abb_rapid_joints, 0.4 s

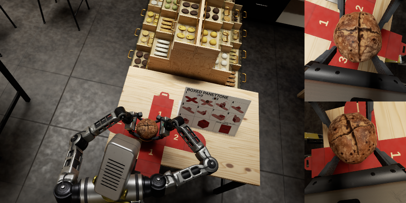R joints 66 77 -66 110 -70 70 -49, 411 -262 107, 12 53 -84, 98 -22 0, 107. L joints 68 -3 -62 73 -101 83 -36, 435 -162 106, -12 -53 -84, -97 22 0, 107. Torso joints 345. Base. Camera -117 -75 1539, 45 -12 -88, -9 -99 8
T_ROB_R: MoveAbsJ [66.2,76.7,-66.1,109.9,-70.3,70.0,-49.3], vmax, fine, tool0;
T_ROB_R: g_MoveTo 107.2;
T_ROB_L: MoveAbsJ [68.1,-2.8,-61.7,73.2,-101.4,82.8,-35.8], vmax, fine, tool0;
T_ROB_L: g_MoveTo 107.3;
Set_torso [345.0];
Set_base [0.0,0.0,0.0];

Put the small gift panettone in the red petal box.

T_ROB_R: MoveAbsJ [63.4,79.1,-65.6,100.7,-66.4,71.7,-61.7], vmax, fine, tool0;
T_ROB_R: g_MoveTo 106.0;
T_ROB_L: MoveAbsJ [70.5,-14.4,-63.5,55.8,-102.2,77.8,-41.2], vmax, fine, tool0;
T_ROB_L: g_MoveTo 106.0;
Set_base [-0.2,0.0,0.0];
